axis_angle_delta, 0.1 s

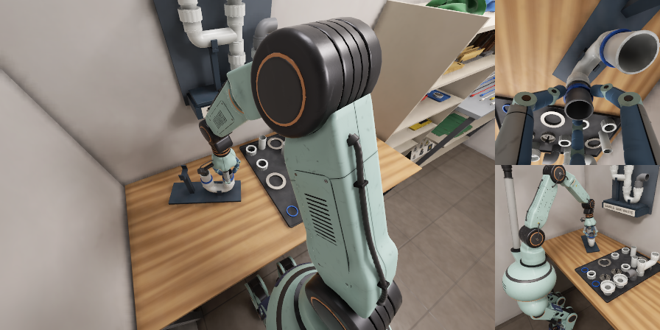R 444 52 138, 3 -6 -100, 95 -31 5, 44, tips 0 -29 147, 26 16 146, -27 16 147. Base. Camera 42 174 708, 56 -30 -78, -47 -88 0

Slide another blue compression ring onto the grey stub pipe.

position: 0.0 0.0 -0.7; rotation: 0.38 -0.79 0.49 0.1; gripper: 2.9; thumb: 0.0 0.4 -0.1; index: -0.4 -0.3 -0.1; middle: 0.4 -0.3 -0.1
base: 0.0 0.0 0.0
